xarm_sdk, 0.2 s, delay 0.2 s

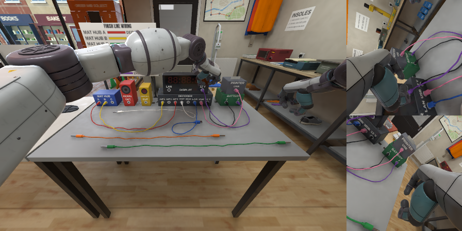R 699 -501 145, 10 -26 -96, 100 0 10, 5, tips 24 40 133, 26 77 136, 9 54 93. L 927 -191 182, 52 2 -85, -14 99 -6, 6, tips 24 -39 133, 26 -77 135, 8 -54 93. Base. Head 0 33. Camera 268 0 398, 84 0 -55, 0 -100 0
right.set_servo_cartesian([698.9, -500.5, 144.7, 174.1, 15.0, 88.7])
right.set_gripper_position(38)
right.move_thumb(24.5, 39.8, 133.2)
right.move_index(26.2, 76.9, 135.7)
right.move_middle(8.9, 54.1, 92.5)
left.set_servo_cartesian([927.3, -190.7, 181.7, -175.7, 31.0, -170.0])
left.set_gripper_position(43)
left.move_thumb(24.1, -39.5, 133.1)
left.move_index(26.3, -77.3, 135.4)
left.move_middle(8.5, -54.3, 92.6)
base.move(0.0, 0.0, 0.0)
head.move(0.0, 33.1)

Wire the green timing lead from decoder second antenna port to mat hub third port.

right.set_servo_cartesian([691.7, -501.6, 136.9, 174.1, 15.3, 88.7])
right.set_gripper_position(47)
right.move_thumb(24.5, 38.8, 133.2)
right.move_index(26.4, 77.2, 135.6)
right.move_middle(8.9, 54.4, 92.4)
left.set_servo_cartesian([889.6, -133.0, 168.5, -175.0, 30.6, -164.0])
left.set_gripper_position(45)
left.move_thumb(24.4, -39.6, 133.5)
left.move_index(26.4, -77.3, 135.3)
left.move_middle(8.4, -54.3, 92.7)
base.move(-0.1, 0.0, 0.0)
